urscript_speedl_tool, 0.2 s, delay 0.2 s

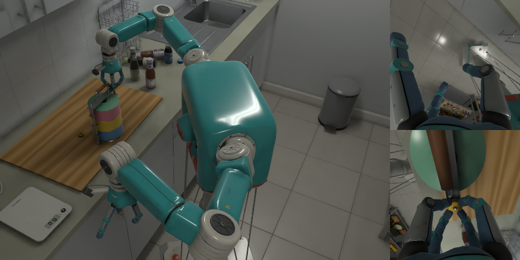R -330 940 1372, 0 100 1, -20 -1 98, 17, tips 0 -16 122, 16 0 122, 0 14 122, -14 0 122. L -168 867 641, 0 100 0, -80 0 60, 43, tips 0 28 123, 96 0 109, 0 -28 123, -96 0 108. Base. Camera 1167, 1 66 75, 100 -2 0

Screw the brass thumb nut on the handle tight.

speedl(in_tool([-0.001, 0.000, -0.109, 0.00, -0.01, 0.01]), a=5) # right
rq_move(210) # right
set_thumb([0.000, -0.034, 0.012]) # right
set_index([0.044, 0.000, 0.018]) # right
set_middle([0.000, 0.043, 0.017]) # right
set_ring([-0.043, 0.000, 0.018]) # right
speedl(in_tool([0.001, 0.001, 0.000, 0.00, 0.00, 0.00]), a=5) # left
rq_move(168) # left
set_thumb([0.000, 0.000, 0.000]) # left
set_index([0.000, 0.000, 0.000]) # left
set_middle([0.000, 0.000, 0.000]) # left
set_ring([0.000, 0.000, 0.000]) # left
set_base([0.000, 0.000, 0.00])
